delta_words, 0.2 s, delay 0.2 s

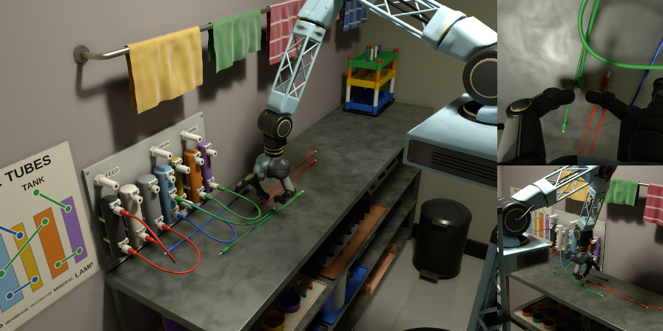R 46 810 1290, -5 100 2, -87 -5 49, 16, tips 0 -21 158, 30 124 157, 0 19 160, -30 125 157. Base. Camera 867, -2 46 89, 100 4 0

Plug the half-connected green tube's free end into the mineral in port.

R left 13 down 38 near 11 cw 6t500500500i500500500m500501501r500499501 B500500500
